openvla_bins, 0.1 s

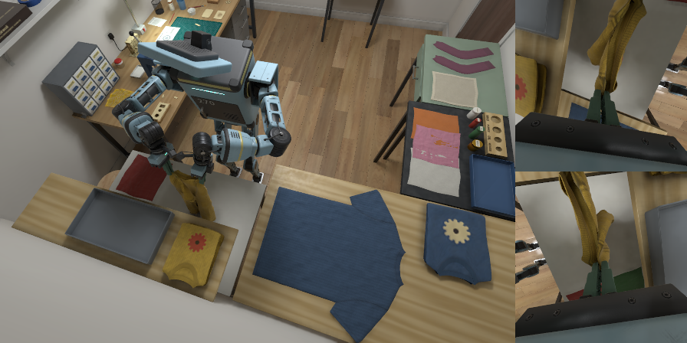R -387 0 1135, 11 72 69, -35 67 -65, 4. L -237 37 1105, -15 66 74, 27 -69 67, 4. Base. Camera 1382, -7 -45 -89

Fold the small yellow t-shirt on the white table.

130 126 135 131 129 127 12 130 125 135 131 128 128 14 128 128 128
